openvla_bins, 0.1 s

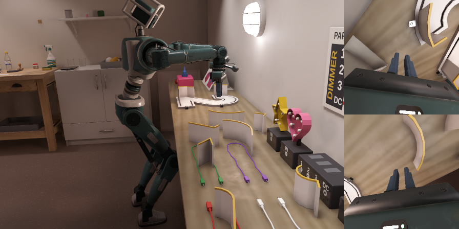R 239 -103 1480, 5 96 29, -37 28 -88, 16. L 329 -266 2140, 5 96 29, -77 22 -60, 16. Base. Camera 494, -5 -96 -28

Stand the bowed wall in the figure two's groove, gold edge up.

129 139 111 129 130 129 38 128 128 128 128 128 128 37 128 128 128
